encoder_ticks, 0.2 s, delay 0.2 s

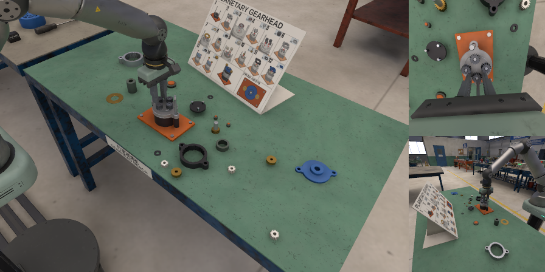R joints 55 36 43 100 -29 56 -90, 519 -208 913, 0 0 -100, -100 2 0, 25. Torso joints 469. Base. Camera 13 -798 1509, 55 44 -71, 64 -77 3
2671,2454,2535,3185,1721,2682,1027,25,469,0,0,2048

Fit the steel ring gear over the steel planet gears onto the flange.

2692,2401,2590,3128,1763,2788,992,25,469,0,0,2048
